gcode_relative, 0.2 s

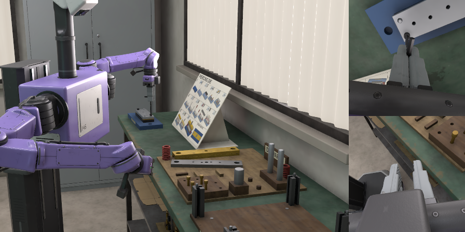R 380 -165 898, 0 87 -50, 100 0 0, 22. L 119 725 922, 0 0 -100, 3 100 0, 5. Base. Camera 794 -1401 1404, -24 94 -25, 97 25 0

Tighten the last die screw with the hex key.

T2 G91 G1 X-0.4 Y-0.1 Z-0.1 A0.0 B-0.2 C-23.8 S0.0
